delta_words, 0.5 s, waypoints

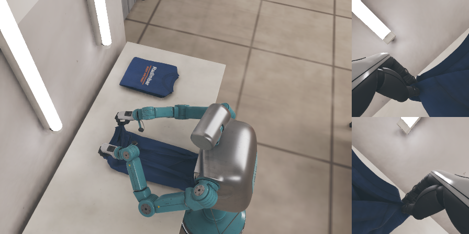R -258 1596 1036, -37 93 8, -90 -38 21, 0, tips 14 36 124, 22 48 125, 6 50 126. L -320 1595 837, -35 93 12, 88 37 -30, 0, tips 15 -36 125, 22 -49 125, 3 -46 124. Base. Camera 1726, 3 83 56, 100 -4 0

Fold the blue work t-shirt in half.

R right 0 tipaway 0t506538480i496474486m499487492 L right 0 tipaway 0t506460480i496526485m503511493 B479500500
